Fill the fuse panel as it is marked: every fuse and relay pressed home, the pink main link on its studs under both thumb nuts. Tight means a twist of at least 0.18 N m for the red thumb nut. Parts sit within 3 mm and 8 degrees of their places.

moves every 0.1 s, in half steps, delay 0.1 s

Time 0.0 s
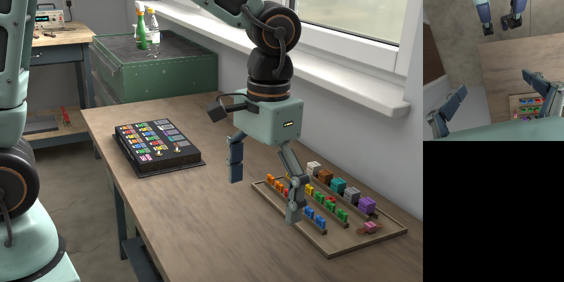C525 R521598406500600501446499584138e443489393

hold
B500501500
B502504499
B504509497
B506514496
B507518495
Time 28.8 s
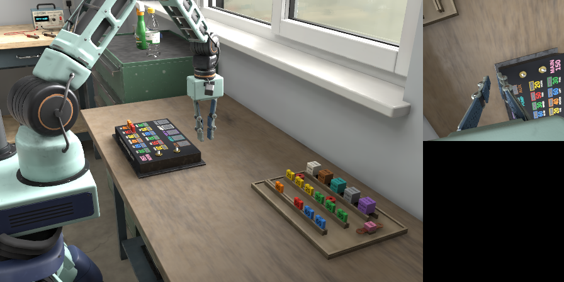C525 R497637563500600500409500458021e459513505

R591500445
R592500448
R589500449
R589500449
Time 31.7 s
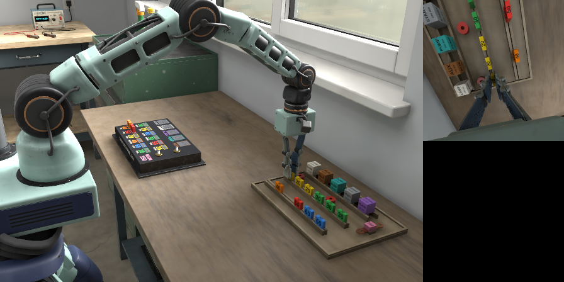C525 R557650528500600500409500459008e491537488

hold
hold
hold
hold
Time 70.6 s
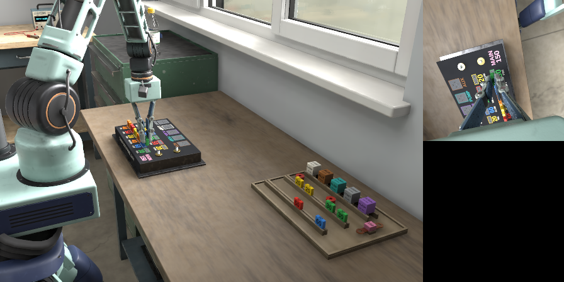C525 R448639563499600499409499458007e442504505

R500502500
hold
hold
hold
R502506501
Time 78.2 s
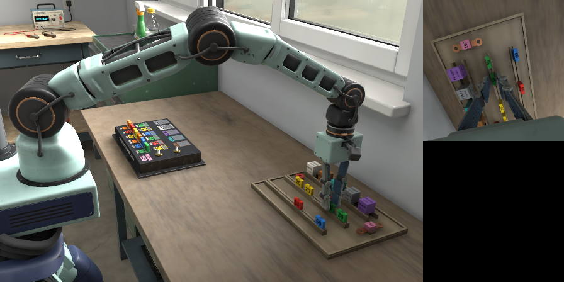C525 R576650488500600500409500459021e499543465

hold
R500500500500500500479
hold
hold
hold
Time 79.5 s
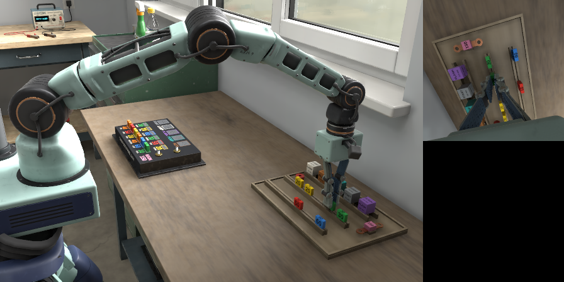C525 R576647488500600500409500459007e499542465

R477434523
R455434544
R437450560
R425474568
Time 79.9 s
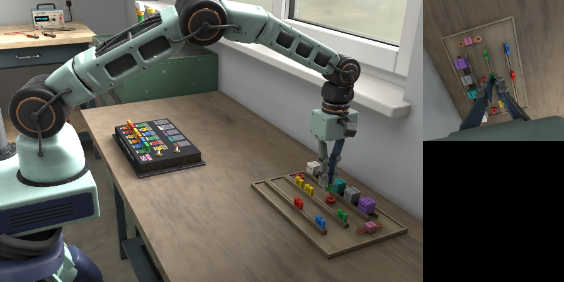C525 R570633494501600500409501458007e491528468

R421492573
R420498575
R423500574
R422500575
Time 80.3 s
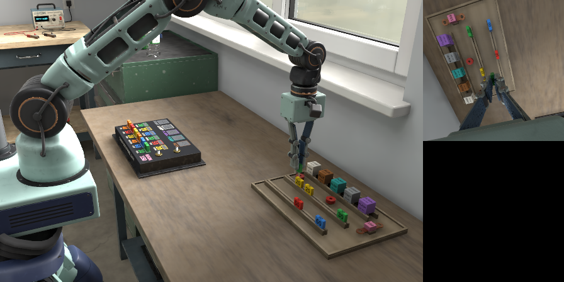C525 R553631510500600500409500458007e483519474

R421500577
R420500575
R422500575
R423500574
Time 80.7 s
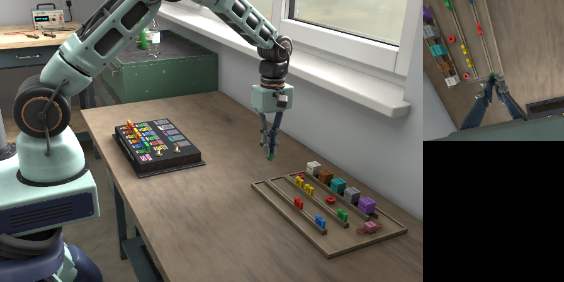C525 R537631524500600499409500458007e477515480

R423500574
R422500575
R421500577
R422500575
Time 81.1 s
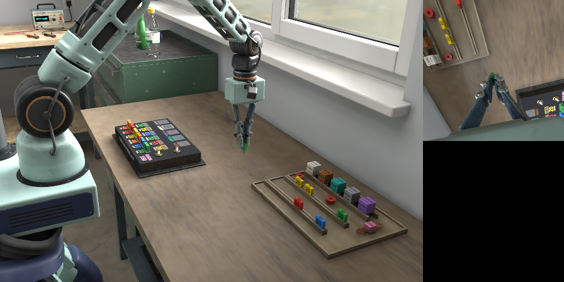C525 R520631541500600499409499458007e471512488

R423500574
R422500575
R422500575
R420500575502500501500
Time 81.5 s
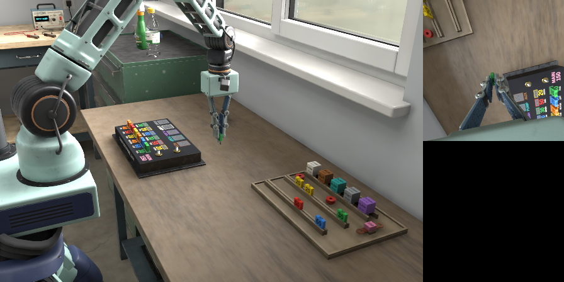C525 R501631559499600499409499458007e463511499

R422500575
R421500577
R422502575
R420500575
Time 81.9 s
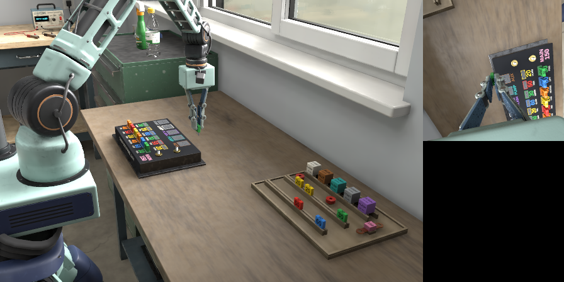C525 R484631575499600499409499459007e457514508

R423500574
R421500577
R422500575
R420500575
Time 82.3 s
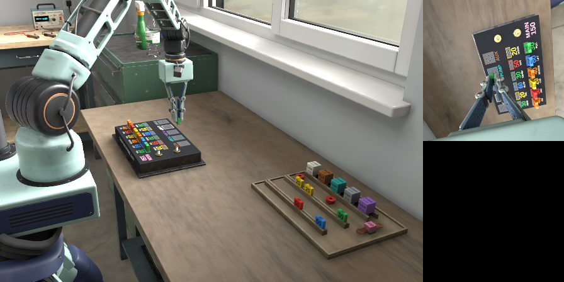C525 R467631592499600499409499459007e450519518

R422500575
R422502575
R425506572
R431510564
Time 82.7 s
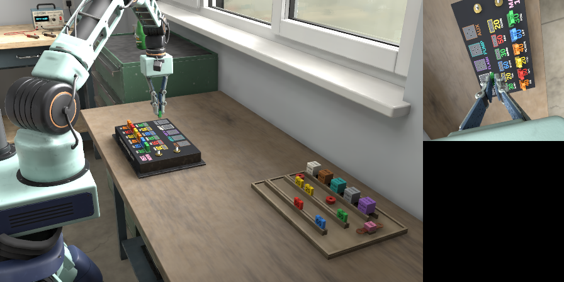C525 R450631608499600499409498459007e442528529

R448520550
R467528532
R487528516
R496522505
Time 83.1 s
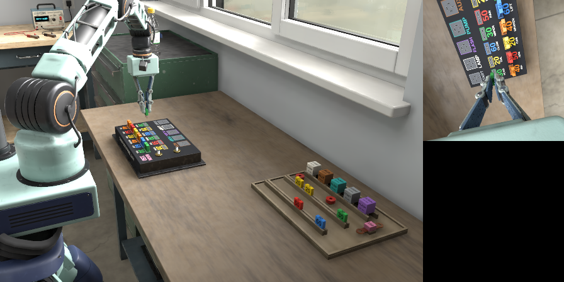C525 R440636617498600499409498459007e438536536

R500514500
R501510498
hold
hold
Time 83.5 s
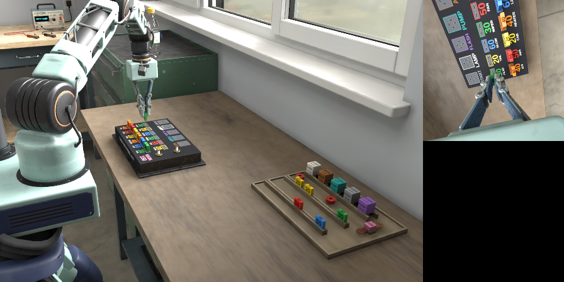C525 R439639617498600499409498459007e438537536

hold
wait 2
R501504498501500498500
R499506497502500496500
R499506497
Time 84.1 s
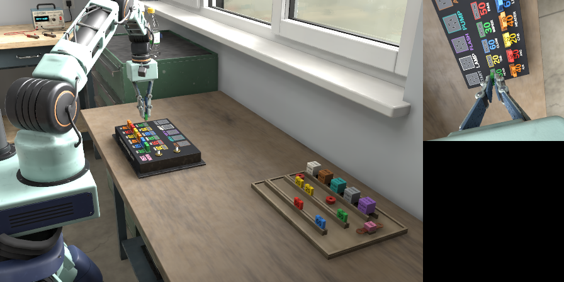C525 R440640617499600500409499459007e438536536

R500506500
R500508500
R500510500
R500510500
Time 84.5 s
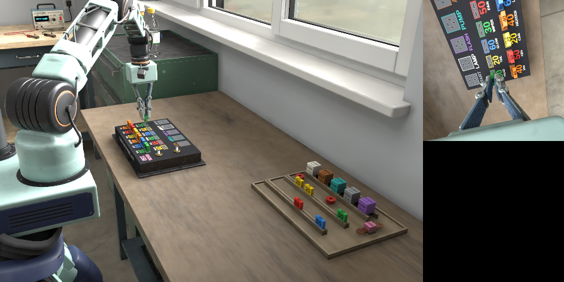C525 R439641617500600500409500459007e437536536

R500510500
R500508500
hold
hold
R500516500
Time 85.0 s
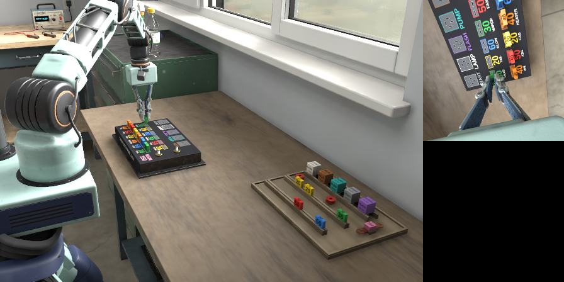C525 R439642617500600500409500459007e437537536

R500528500
R500528500
R500524500
hold
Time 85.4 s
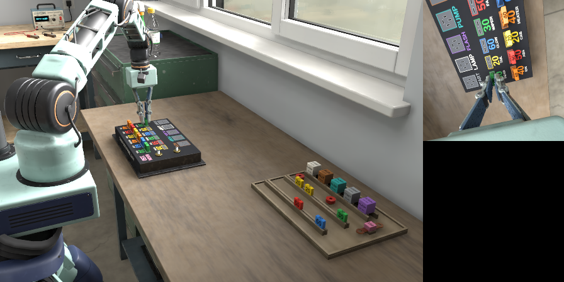C525 R439644617500600500409500459007e437538537

R500516500
R500506500
R500498500
R500496500
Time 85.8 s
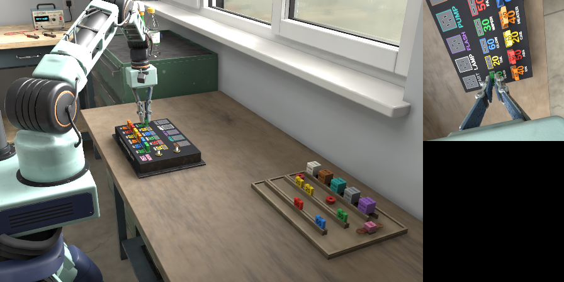C525 R439644617500600500409500459007e437538537

hold
hold
R500498500500500500513
hold
R500496500
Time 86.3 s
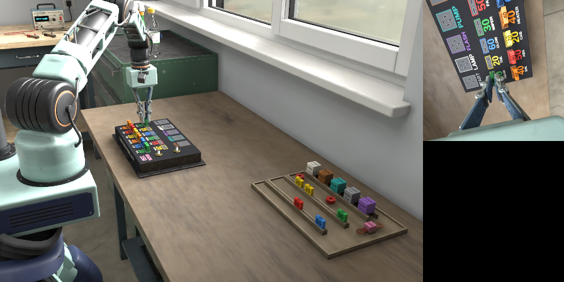C525 R439644617500600500409500459014e437538537

R500492500
R500478500
R504466495
R524470480
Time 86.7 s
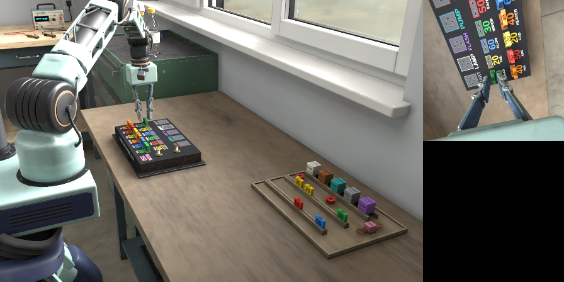C525 R440640617500600500409500459021e437536536

R547482461
R569492447
R579496438
R582498435
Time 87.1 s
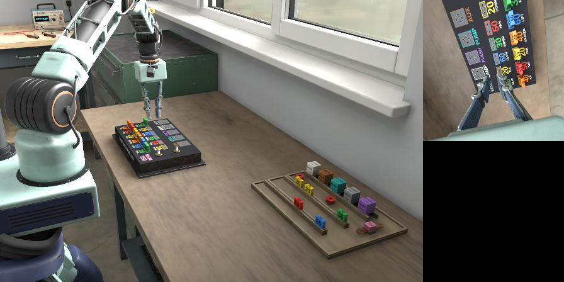C525 R453637606500600500409500459021e445527528

R580498434
R581500433
R581500433
R583500433
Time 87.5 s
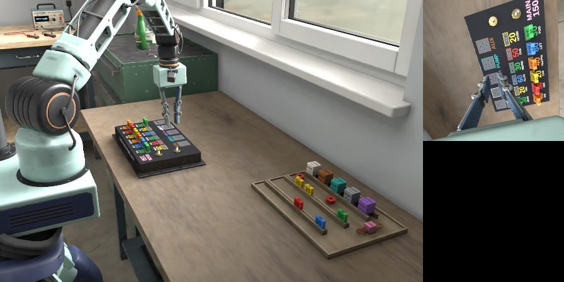C525 R470637592500600501409500459021e453521518

R582500435
R583500433
R583500433
R583500433
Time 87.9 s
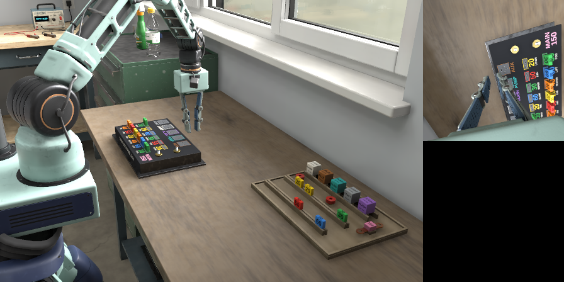C525 R488637578500600501409501458021e461518509

R580500434
R581500433
R580500434
R582500435497502501500
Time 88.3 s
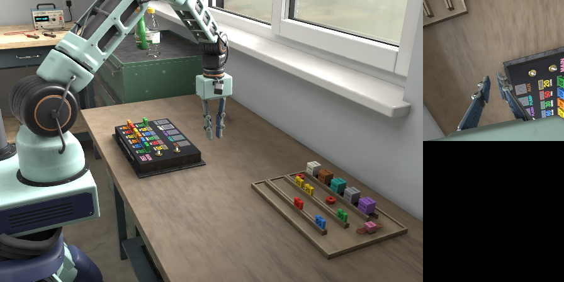C525 R506637563500600501409501458021e468517501

R582500435
R580502434
R580500434
R583500433
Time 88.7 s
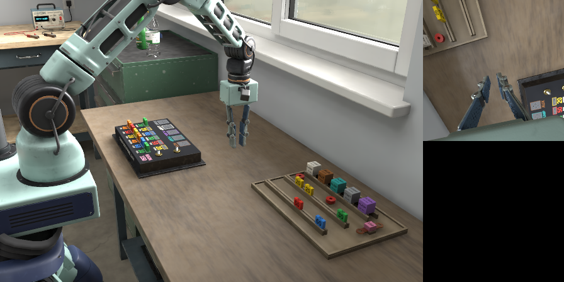C525 R522637551500600500409500459021e474519495

R582500435
R580502434
R580500434
R580500434
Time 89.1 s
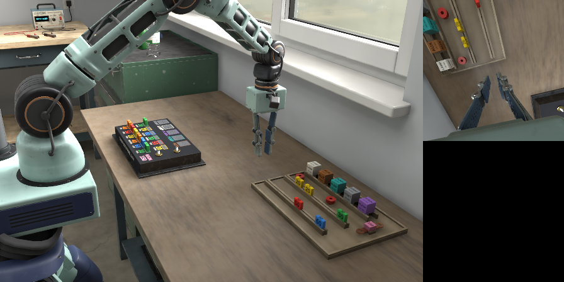C525 R542637535500600500409500459021e483524486

R582502435
R576506439
R569512447
R549520462
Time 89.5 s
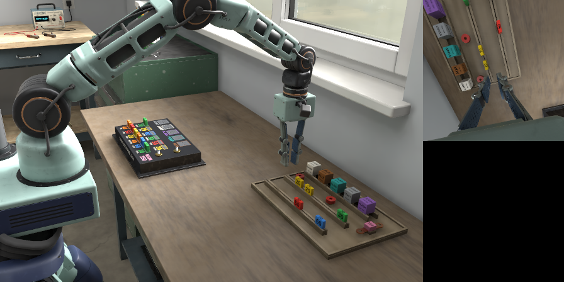C525 R557638523500600500409500459021e489529481

R529526478
R513522490
R503514497
hold
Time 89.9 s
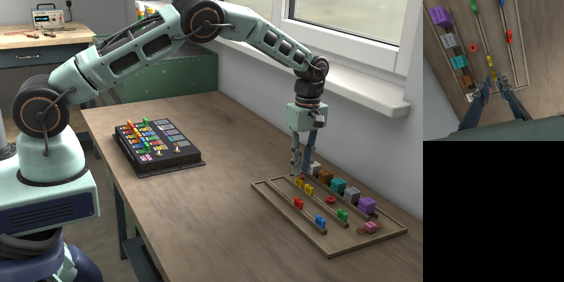C525 R562643518500600500409500459021e493535479

hold
R500500500
hold
R500502500
R497510501
R497522501
